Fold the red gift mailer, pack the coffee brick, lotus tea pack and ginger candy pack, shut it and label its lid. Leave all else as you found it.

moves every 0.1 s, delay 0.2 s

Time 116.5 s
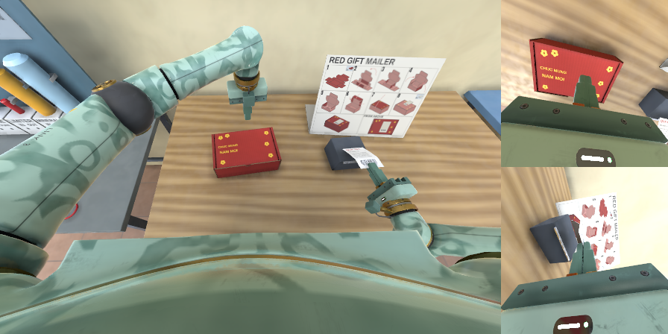C562 R590618313491516598499401516000e633549244 L494610357500600500599500516000e440556309

R447489515
R447491517500499500500
R447494517499499500500
R447496516499499500500
R447498516499499500500e469532535
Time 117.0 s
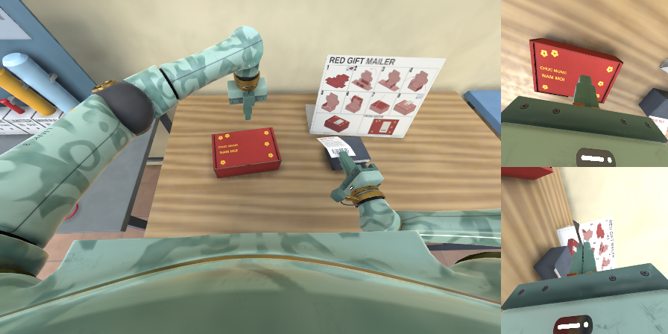C562 R564610320490517598498402517000e628560256 L495611357500600500599500516000e440556309

R447500516499499500500e464531534
R447501515499499500500e461529531
R447503513499499500500e458528526
R446505512e455527523
R446508510499499500500e453525519
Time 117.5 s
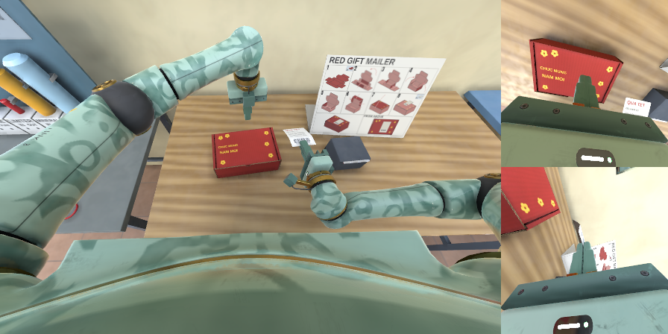C562 R532610330488519597497402519000e605581277 L495611357500600500599500516000e440556309

R446510507499498500500e453522515
R447512504499498500500e452520511
R451513502e454517507
R469509500499499500500e471509503
hold
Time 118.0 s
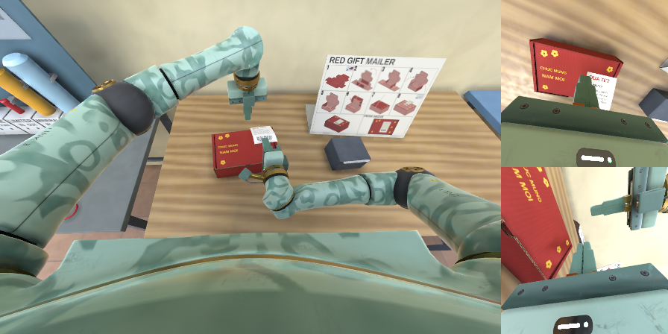C562 R503615335486520597497402520000e579593285 L495610357500600500599500516000e440556309

hold
hold
hold
hold
R500510499
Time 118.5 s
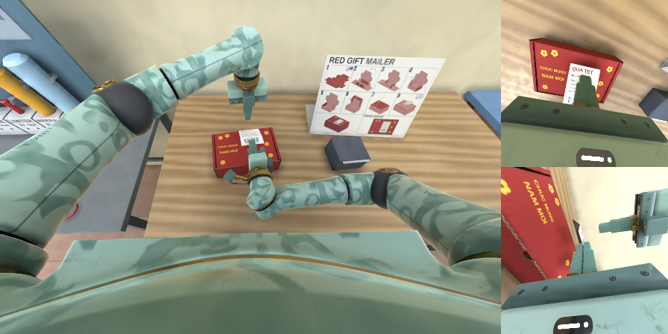C562 R498617335485521597497402520000e577594285 L494611357500600500599500516000e440556309

R500520500 L501501499
R500519500 L501505499
R500513499 L501509499
R500509498 L500511499
R500508498 L500512499
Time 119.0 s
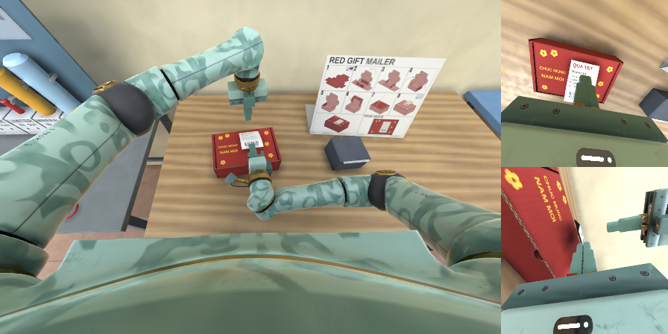C562 R498624335485521597497402520000e576595283 L495612356500600500599500516000e440557308

R500509498 L500514499
R500509497 L500516498
R500509496 L501517498
R500508496e498501500 L500518498
R500507498 L500518499
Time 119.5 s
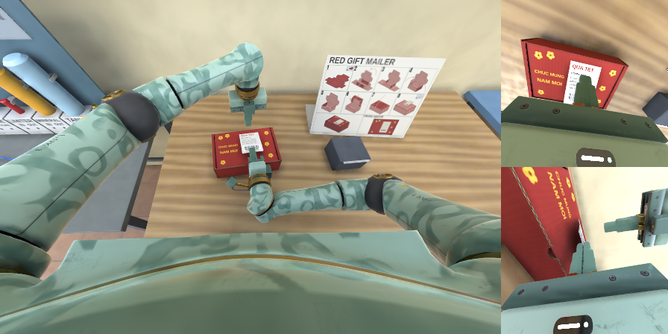C562 R498628334485521597496402520000e575596282 L495619356500600500599500516000e441560307

R500505499 L500519499
R500503499 L500521499
L500521499
L500517499
L500511500
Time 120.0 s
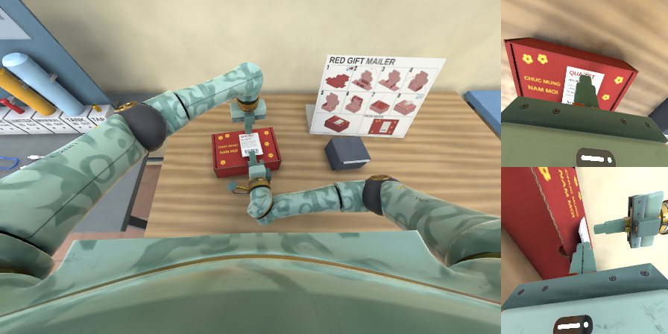C562 R498632333485521597496402520000e574597282 L495631356500600500599500516000e444566305

L500506500
hold
hold
R500500499500500501510
R500500499500500501509
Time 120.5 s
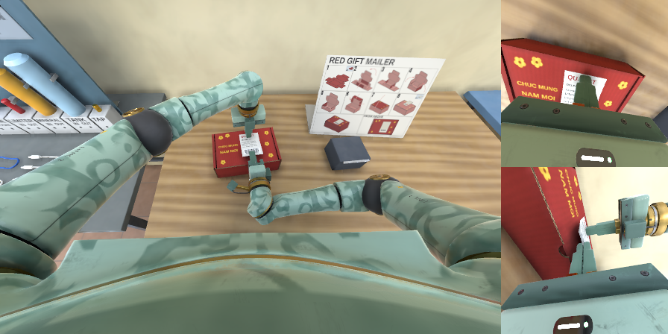C562 R498632333485521597496402520000e574597282 L495634356500600501599500516000e445567305

hold
hold
R501499499
R501497499
R502495493 L500505500499500500500
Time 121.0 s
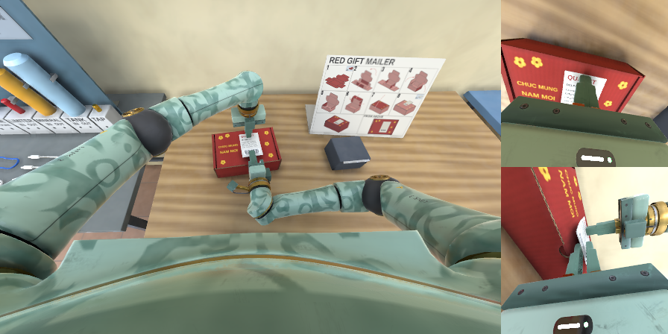C562 R498632333485520597497402520009e574597282 L495634356500600501599500516000e445567305

R504494481
R515492479 L500502500
R530489487e529493494 L500496500
R541487496e538484498 L501494492
R546486501e542479498 L504495477
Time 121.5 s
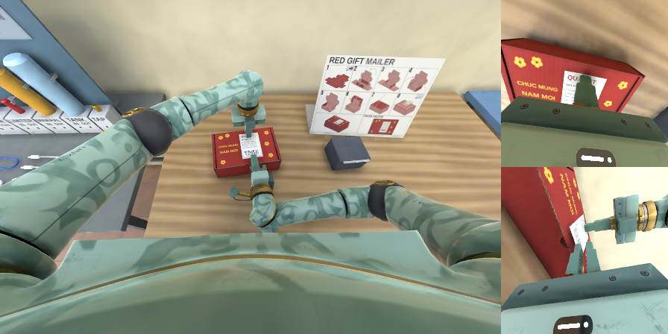C562 R501629326485521597497402521009e579598279 L495634356500600500599500516000e445567305

R546487502e543476496 L503502474
R546488504e541473495 L501508485
R547489506e539471493 L500509496
R547490507e538469490 L501505500
R546491508e535468488 L501501500
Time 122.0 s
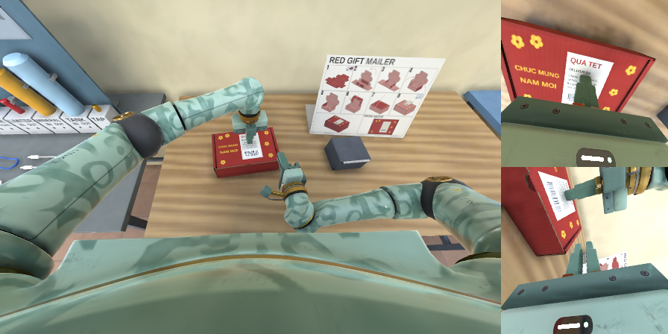C562 R524622326485521597497402521009e601587277 L496634348500600500599500516000e439570304

R547492509501500499500e533466486 L501496500
R536493507 L502493491
R517496502 L504495477
L503502474
L501509486
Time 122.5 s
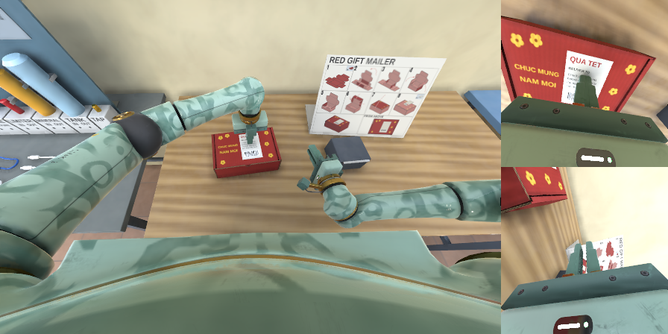C562 R549618329485521597497402520009e619569269 L496632345500600500599500516000e436570304

L500510496
L500505500
L500501500
L500495500
L502492493
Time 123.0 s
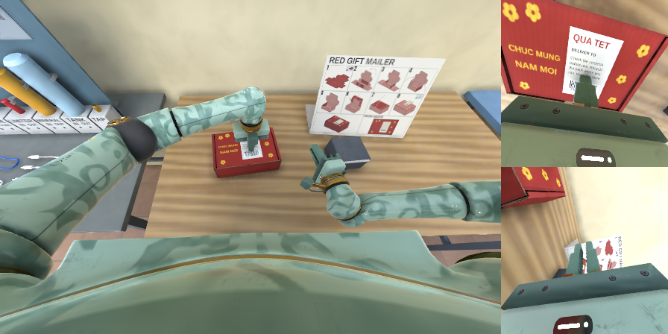C562 R549617330485520597497402520009e619570270 L497634340500600500599500516000e435571303

L504495479
L503503476
L502510487
L501510497
L500505499
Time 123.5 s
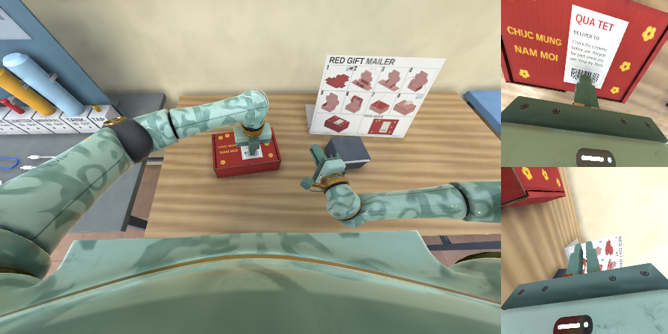C562 R549617329485521597497402520009e619570270 L498634333500600500599500516000e433573302

L500497499
L500485499
R500499500 L500479500500500500500
L499487500
hold
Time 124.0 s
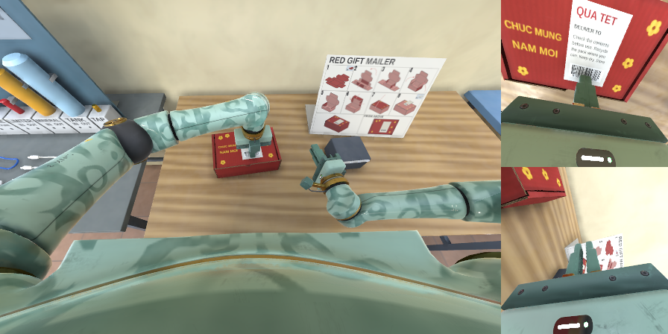C562 R549618329485521597497402520009e619570269 L499632332500600500599500516000e433571303

hold
hold
hold
R500497499500500500540 L486491492500500500540
R500495500500500500540 L471484484500500500540
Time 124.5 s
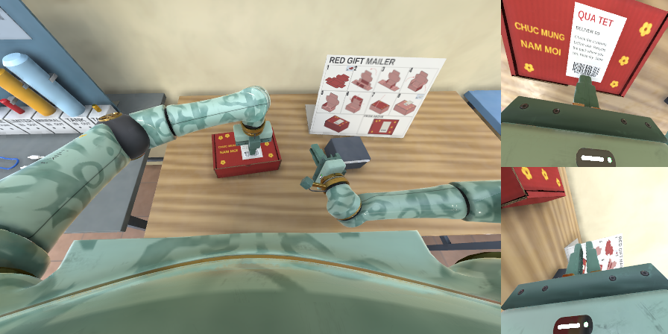C562 R549617330485521597497402520009e619569270 L498629332500600500599500516000e432569304

R499493500500500500540 L464481481500500500540
R499493500500500500530 L465481481500500500534
R500494500 L465481481
R500494500 L465481481e463490491
R500494499 L465481481
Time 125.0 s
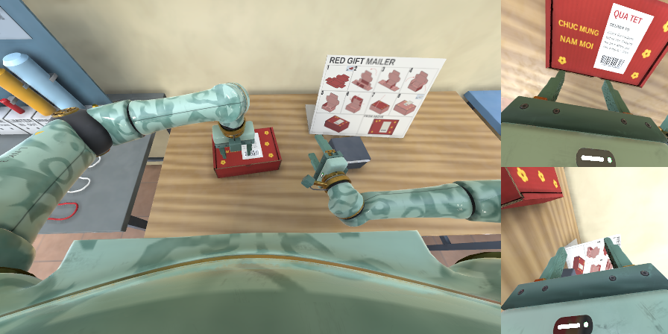C562 R549615330485521597497402521071e620568269 L483620324500600501599499516070e416565303

R500494499 L467483482
L479489488
L492496495
hold
hold
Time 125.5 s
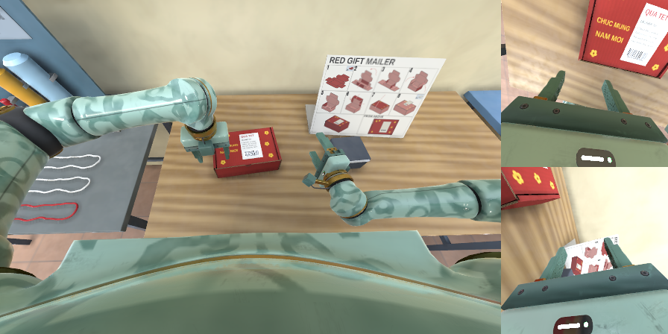C562 R549612330485521597497402521071e620567269 L469613316500600501599500516070e398559298

hold
hold
hold
hold
hold
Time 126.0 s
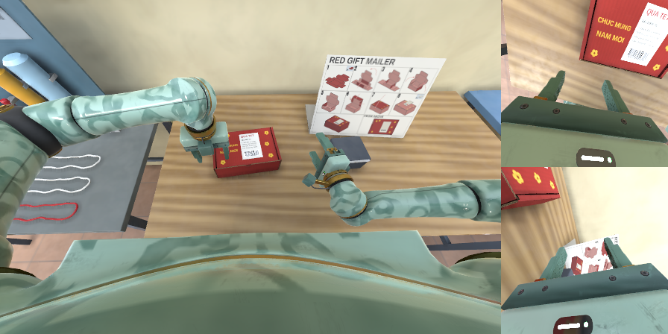C562 R549612329485521597497402521071e620567269 L468613316500600500599500516070e398559298

R500499500
hold
hold
hold
hold
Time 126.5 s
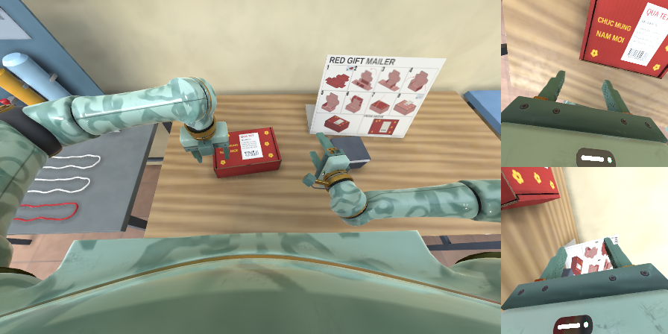C562 R549612330485521597497402521071e620567269 L469613316500600500599500516070e399559298

done
